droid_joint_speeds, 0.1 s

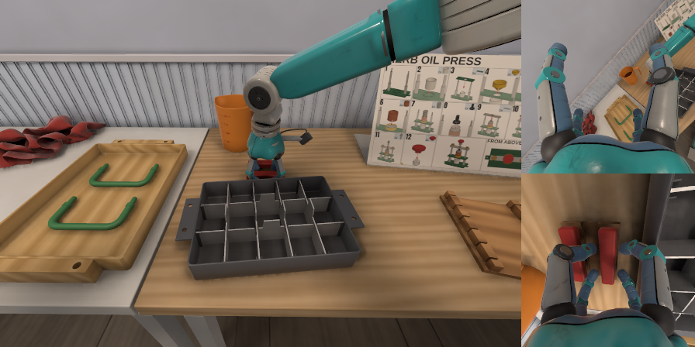R joints 68 26 -90 56 78 -60 -66, 556 -187 29, 11 -5 -99, -40 91 -9, 47, tips 0 -30 123, 29 0 123, 0 30 123, -31 0 124. L joints 64 63 -15 135 -109 68 -39, 419 135 588, 69 -67 -29, -65 -74 16, 126, tips 0 73 123, 73 0 123, 0 -73 123, -73 0 123. Torso joints 557. Base. Head -20 38. Camera 157 -29 364, 74 -27 -62, -34 -94 0

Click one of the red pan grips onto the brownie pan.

[0.00, 0.00, 0.00, 0.00, 0.00, 0.00, 0.00, 0.67, 0.000, 0.040, 0.000, -0.043, 0.000, -0.001, 0.000, -0.039, -0.003, 0.049, 0.000, -0.001, 0.00, 0.00, 0.00, 0.00, 0.00, 0.00, 0.00, 0.00, 0.000, 0.000, 0.000, 0.000, 0.000, 0.000, 0.000, 0.000, 0.000, 0.000, 0.000, 0.000, 0.000, 0.000, 0.000, 0.00, 0.00, 0.00]
